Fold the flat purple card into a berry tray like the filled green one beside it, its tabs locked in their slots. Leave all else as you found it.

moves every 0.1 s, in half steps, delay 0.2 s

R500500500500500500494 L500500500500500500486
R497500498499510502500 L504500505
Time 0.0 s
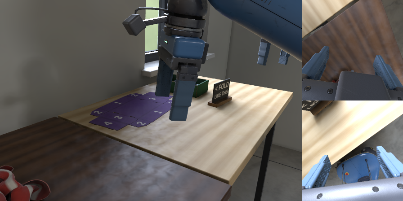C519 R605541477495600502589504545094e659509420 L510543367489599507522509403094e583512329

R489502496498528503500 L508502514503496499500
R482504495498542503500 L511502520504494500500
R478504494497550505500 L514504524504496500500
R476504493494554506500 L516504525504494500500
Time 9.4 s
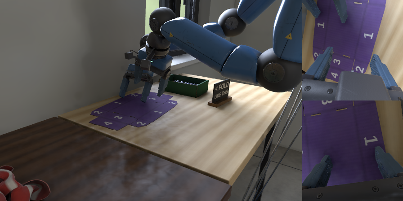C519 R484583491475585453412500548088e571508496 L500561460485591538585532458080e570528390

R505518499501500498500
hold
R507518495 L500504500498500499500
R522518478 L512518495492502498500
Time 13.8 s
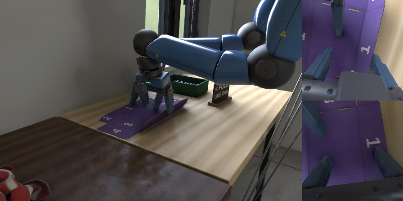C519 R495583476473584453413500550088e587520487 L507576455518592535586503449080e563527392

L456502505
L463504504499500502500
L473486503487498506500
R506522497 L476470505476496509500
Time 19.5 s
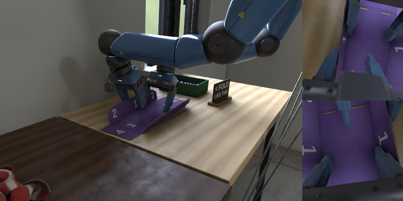C519 R504583470473584454414500551087e598525484 L488576463528590534584494447051e541517404

L483504502500498496471
hold
L499504495
hold
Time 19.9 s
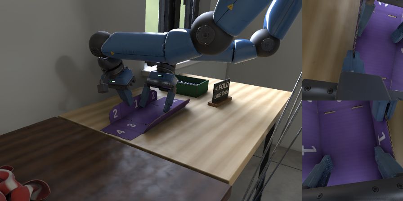C519 R504583470473584454414500551087e598525484 L484576465531588536585491448001e535512406

hold
hold
R499500502504502498484
R501476505505504496500
R498454508504504498500
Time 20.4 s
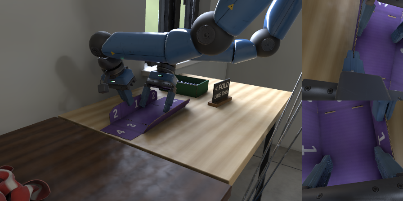C519 R504583470473585454414500551086e598525483 L484576465531588536585491448001e535512406

R502446513504502498500
R512448532507500495500
R516458557510500494500
R506482582510500494500
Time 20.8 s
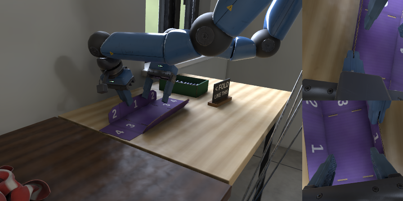C519 R505574472475587458415501552070e599525483 L483576464531588536585491448001e535513406

R498506593507500495500
R502524573504500498500
R510538547
R514542536 L500504500500500500500
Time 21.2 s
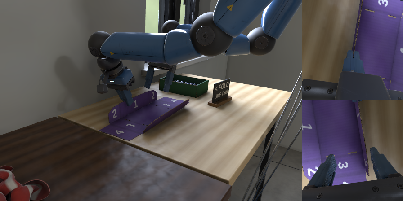C519 R507571490478590463415500552070e596524487 L484576464531588536585491448001e535512406

R518538529
R531524499
R540508470
R529500454
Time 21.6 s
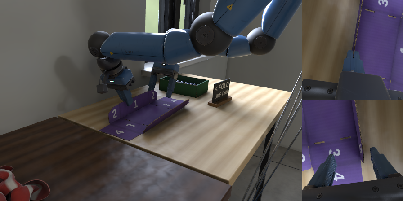C519 R510579497478590463415500552070e597524490 L484576464531588536585491448001e535512406

R510500450
R488502452
R473500455
R466500460
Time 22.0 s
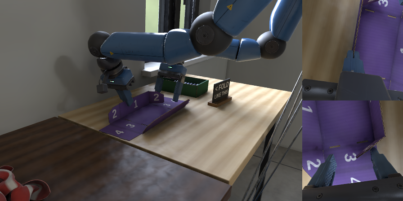C519 R516580488478591464415500552070e605526486 L484576464531588536585491448001e535512406

R468500470
R505500512
R544500555
R566500570
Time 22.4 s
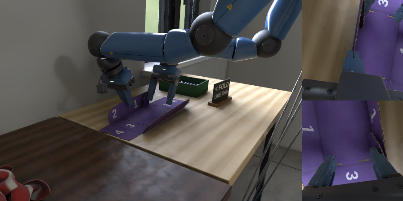C519 R509580480478591464415500552070e600525484 L484576464531588536585491448001e535512406

R572500564
R569500549
R564502530
R566504494
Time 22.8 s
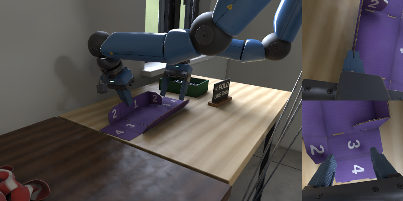C519 R524580494477590464415500552070e609528485 L483576464531588536585491448001e535512406

R561504459
R522504437
R477502439
R445498475
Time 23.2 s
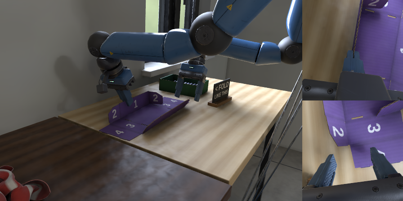C519 R537580490478590464415500552070e622529481 L484576464531588536585491448001e535512406

R430496513 L500504500
R433494512
R439494493
R450494474
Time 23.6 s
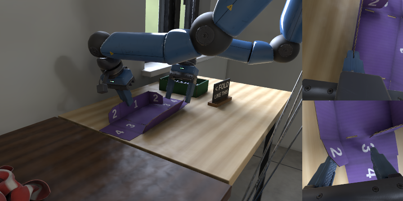C519 R525580487478591464415500552070e615529482 L484576464531588536585491448001e535512406

R467496474503500499500
R501500519509500496500
R531502566517500491500
R541506577521498487500
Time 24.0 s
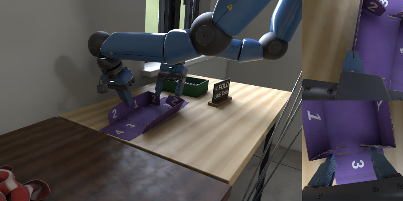C519 R516579483479591465415500552070e606527484 L484576464531588536585491448001e535512406

R534508565525496484500
R531510559528496484500
R530510556528496484500
R534512561528496484500
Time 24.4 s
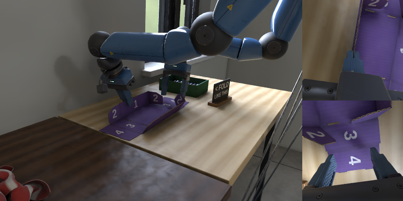C519 R524580499489598481414500550070e607527485 L484576464531588536585491448001e535512406

R534516561527496485500
R522518538517498491500
R506516510
R500510500501500498500
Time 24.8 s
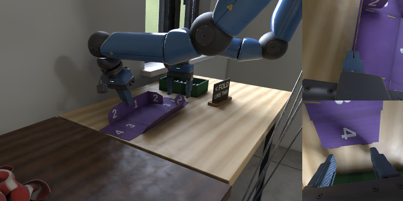C519 R531584511500600500412500548070e607527485 L484576464531588536585491448001e535512406

hold
hold
hold
R495502493498500499500
R493504484498500496500
